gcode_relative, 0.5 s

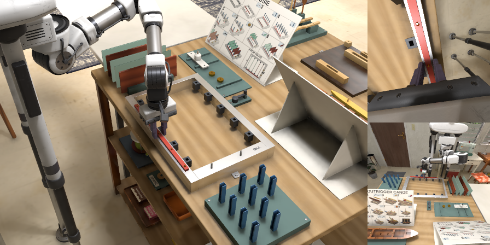R 467 -259 59, 0 0 -100, -100 1 0, 24. Base. Camera 15 -1193 992, 38 65 -65, 86 -51 0

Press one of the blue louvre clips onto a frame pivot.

G91 G1 X45.5 Y7.4 Z52.8 A0.0 B0.0 C0.0 S28.6
